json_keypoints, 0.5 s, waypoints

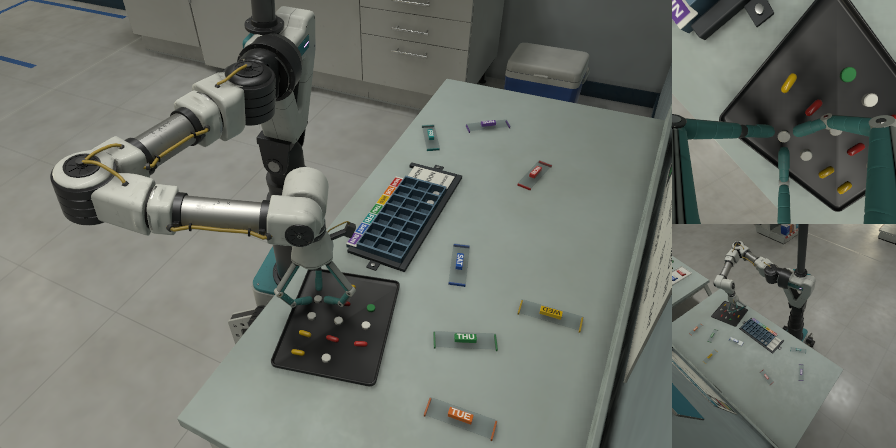R 260 -449 841, 0 0 -100, 29 -96 0, 28, tips 0 -20 168, 18 10 167, -17 10 167. Base. Camera 588 -1121 1744, -28 68 -68, 95 32 -7
{"arm": {"points": [260.4, -448.1, 961.2, 253.2, -425.8, 841.1, 266.9, -471.4, 841.3], "thumb": [0.0, -20.4, 167.6], "index": [17.6, 9.9, 167.4], "middle": [-17.4, 10.1, 167.3]}, "base": [0.0, 0.0, 0.000]}

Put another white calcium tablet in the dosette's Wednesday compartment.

{"arm": {"points": [259.7, -449.2, 950.2, 254.0, -428.7, 830.3, 266.1, -469.1, 830.2], "thumb": [0.0, -16.5, 167.5], "index": [14.5, 8.3, 167.3], "middle": [-14.4, 8.6, 167.3]}, "base": [0.0, -0.1, 0.000]}
